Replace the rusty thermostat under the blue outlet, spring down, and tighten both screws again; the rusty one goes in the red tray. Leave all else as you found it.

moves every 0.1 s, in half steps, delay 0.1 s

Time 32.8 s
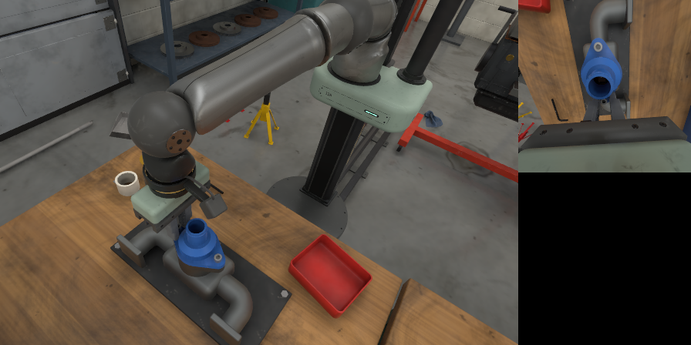C546 R479617323501600501441501419017e543547385

R497500518
R526500500
R536498480
R528500468
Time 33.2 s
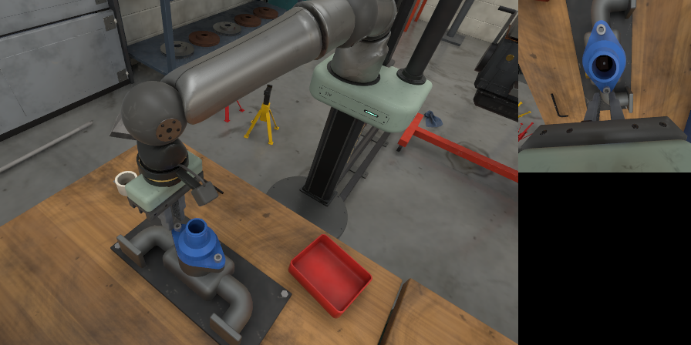C546 R477617327499600500441500419016e545543385

R515500467
R477500499
R458500520
R471500525
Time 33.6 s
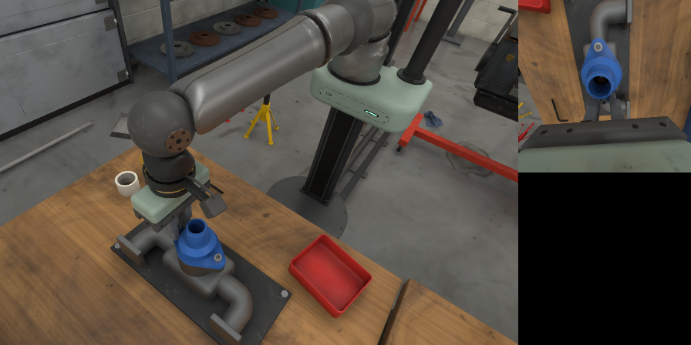C546 R479617323501600500441501419017e543547385

R497500518
R525500501
R536500480
R528500468
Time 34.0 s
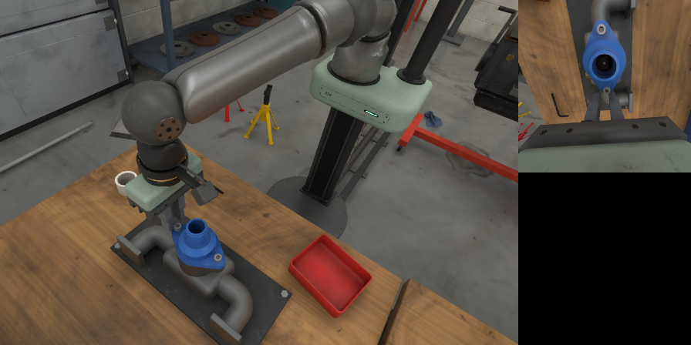C546 R477617327499600500441500419016e545543385

R516500465
R477500499
R458500520
R471500523
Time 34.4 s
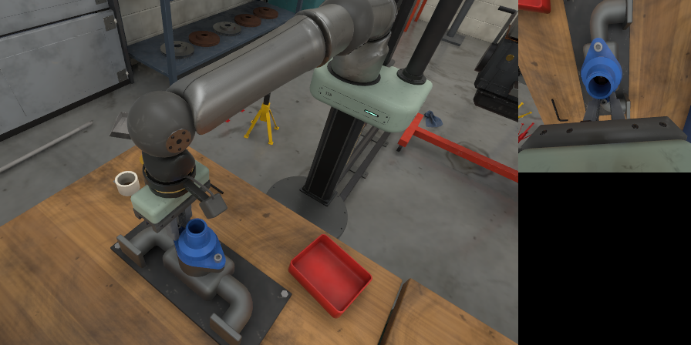C546 R479617323501600501441501419017e543547385

R497500518
R526500500
R538500481
R528500468
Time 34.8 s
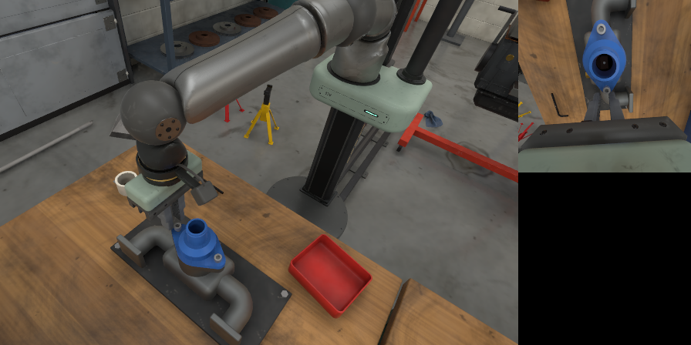C546 R477617327500600500441500419015e544543385

R515500467
R477500499
R458500520
R471500523
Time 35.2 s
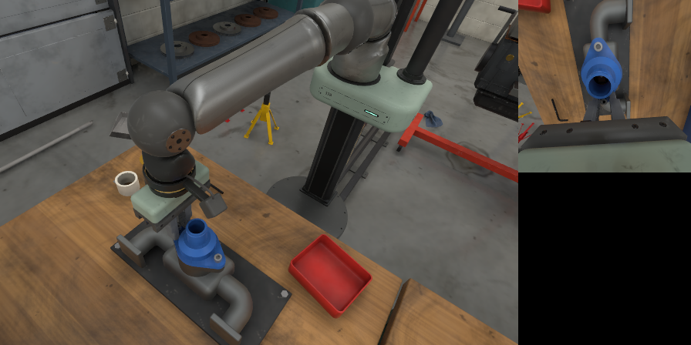C546 R479617323501600501441501419017e543547385

R497500518
R525500501
R536500480e531496487
R528500468
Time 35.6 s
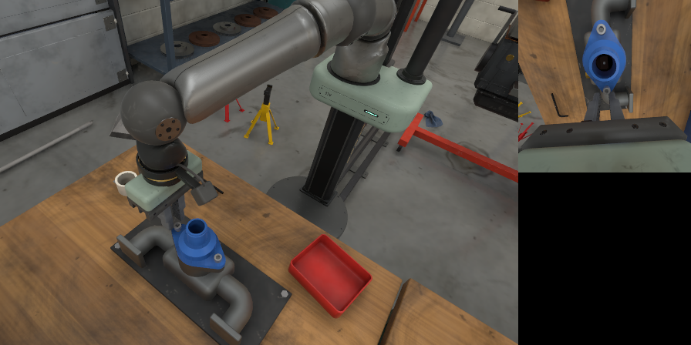C546 R477617327499600500441500419016e544543386

R515500467
R477500499
R458500520
R473500524
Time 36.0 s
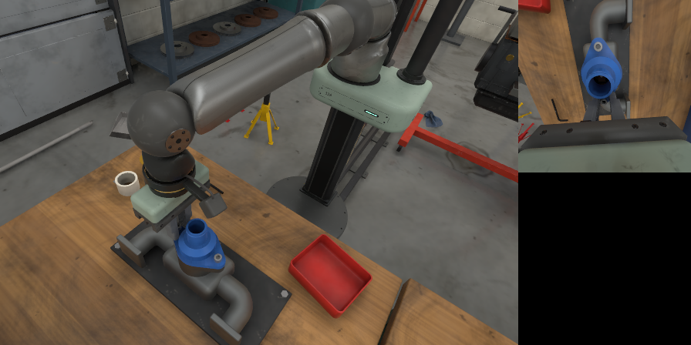C546 R479617323501600501441501419017e543548385

R496500520
R525500501
R536500480
R528500466
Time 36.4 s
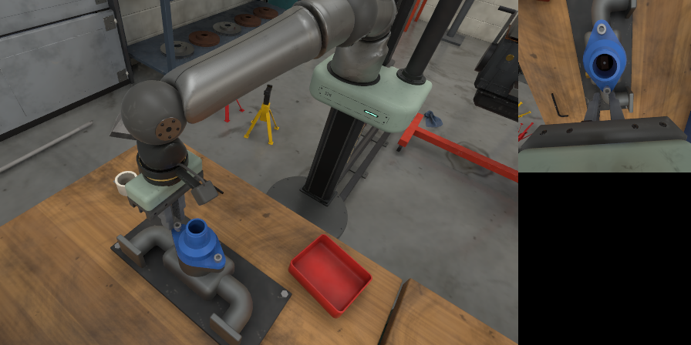C546 R477617327500600500441500419016e545543385

R517500464
R480500496
R458500520
R467500519
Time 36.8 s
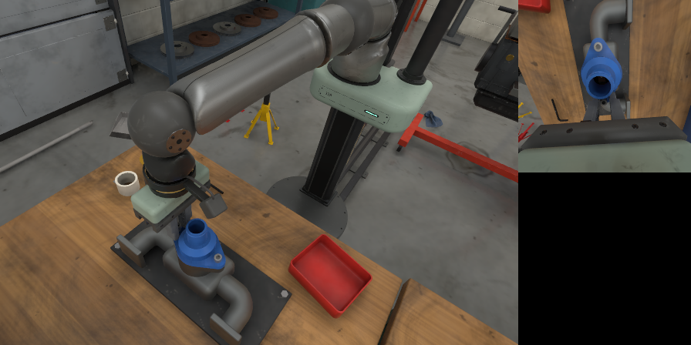C546 R479617323501600501441501419017e543547385

R489500511
R502500507
hold
hold
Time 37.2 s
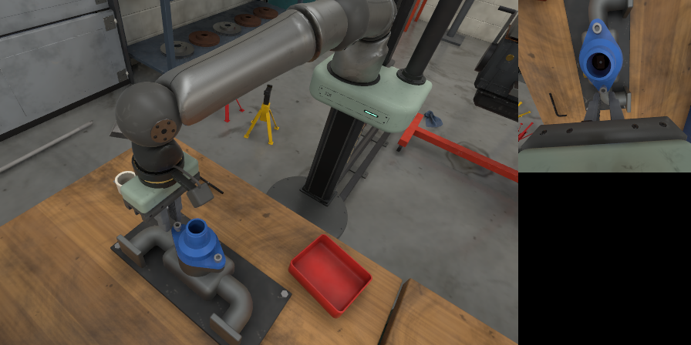C546 R476617326500600500441500419015e542546386

R499502502
hold
R500500500
R500496500
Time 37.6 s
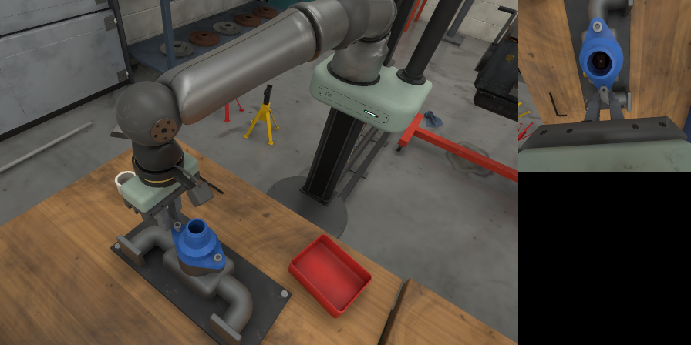C546 R476617326500600500441500419015e542545386

R500480500
R503458497
R521436485
R541424471
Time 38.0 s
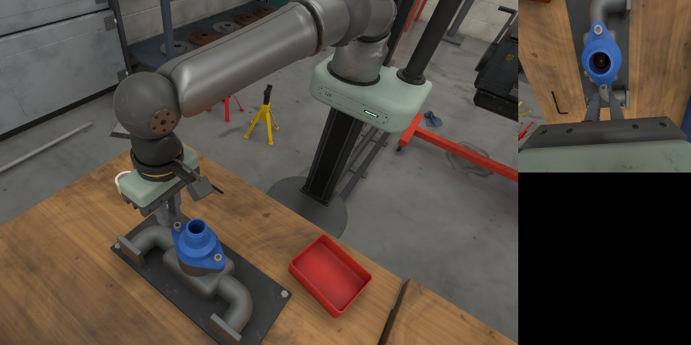C546 R476612326500600500441500419015e542544387

R563438456
R577468447
R580510444
R574544448
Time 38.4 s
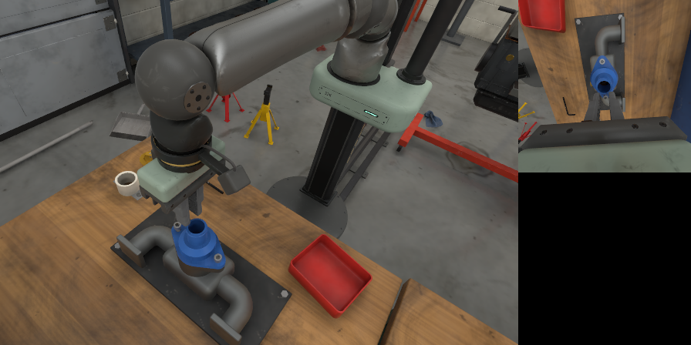C546 R488600317500600500441500419015e548539385

R554564461
R536566475e525532480
R515554489
R506538496
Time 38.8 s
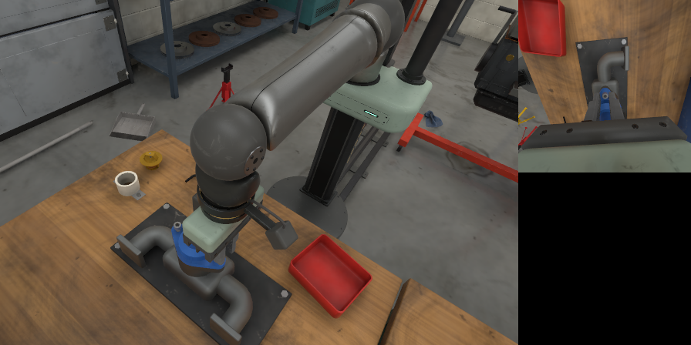C546 R501612308500600500441500419015e555545380

R500518500
R500506500
hold
hold
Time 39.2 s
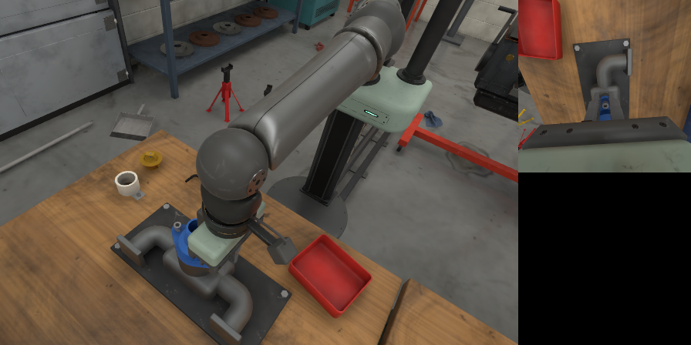C546 R502617307500600500441500419015e556548379

R496500494
R490500492
R476502508
R465500523
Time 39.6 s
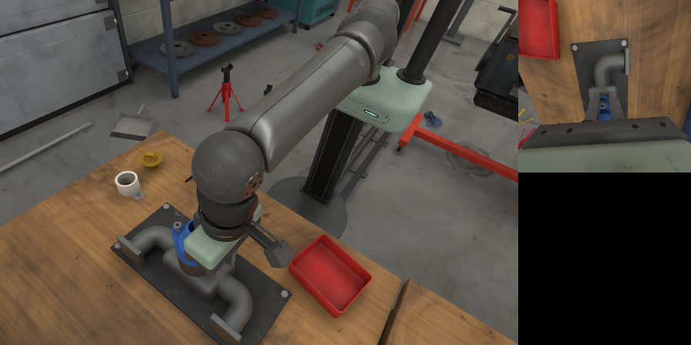C546 R500617306501600500441500419015e553550379

R469500535
R480500535
R521500502
R540500481
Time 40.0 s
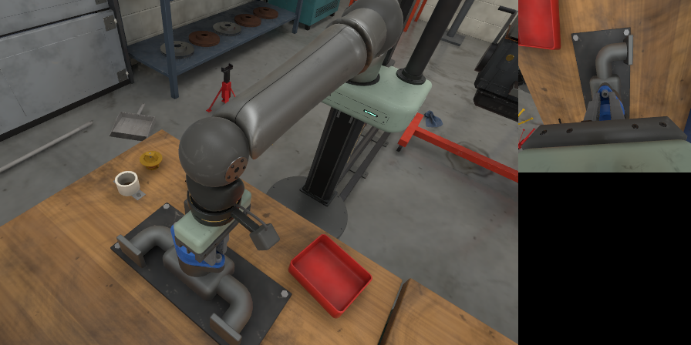C546 R497617311500600499441499419016e554545380

R527500476
R501500481
R474500500
R463502522
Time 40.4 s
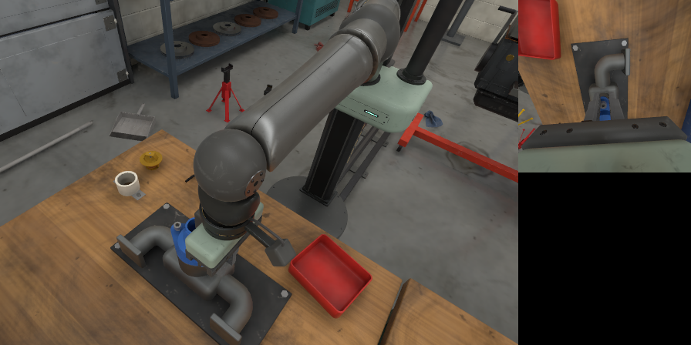C546 R500617306500600500441500419015e554549379

R470500533
R481502531
R523502501
R540500481
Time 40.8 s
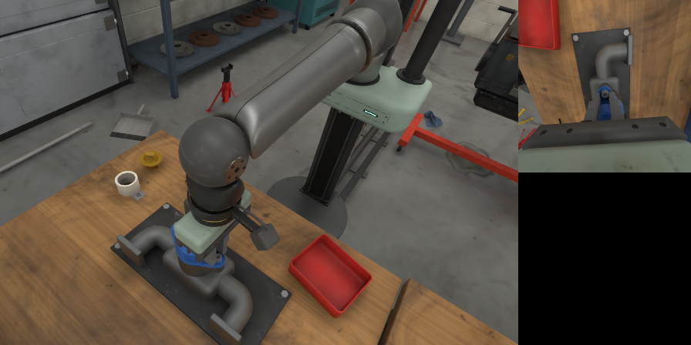C546 R497617311500600499441499419016e554545380

R527500476
R504500480
R474502500
R463502522
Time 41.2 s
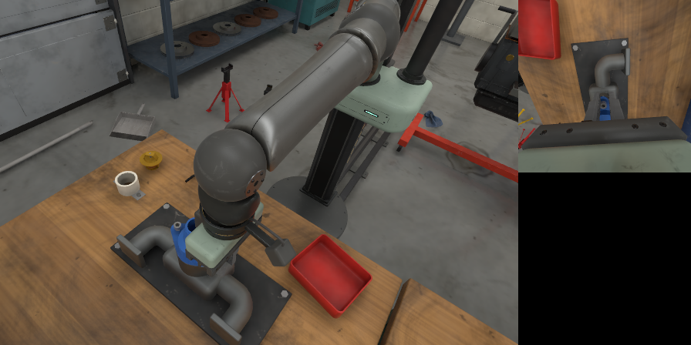C546 R500617306500600500441500419015e554549380

R470500533
R483502532
R526502500
R540500481
